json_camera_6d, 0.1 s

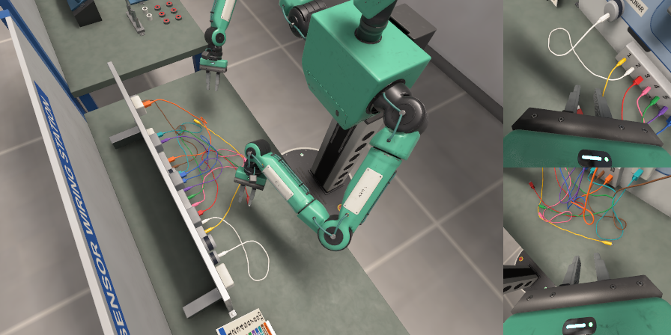R -173 -354 1369, -11 89 44, -99 -15 5, 27. L -23 122 1162, -21 87 45, -95 -28 10, 27. Base. Camera 1216, 3 -48 -88
{"right": {"position": [-0.173, -0.354, 1.369], "rotation": [-0.109, 0.431, -0.896, -0.988, -0.150, 0.048], "gripper": 0.027}, "left": {"position": [-0.023, 0.122, 1.162], "rotation": [-0.213, 0.405, -0.889, -0.954, -0.284, 0.100], "gripper": 0.027}, "base": [0.000, 0.000, 0.000]}

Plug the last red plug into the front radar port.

{"right": {"position": [-0.174, -0.354, 1.368], "rotation": [-0.109, 0.431, -0.896, -0.988, -0.150, 0.048], "gripper": 0.027}, "left": {"position": [-0.020, 0.107, 1.175], "rotation": [-0.131, 0.431, -0.893, -0.982, -0.183, 0.056], "gripper": 0.027}, "base": [0.000, 0.000, 0.000]}
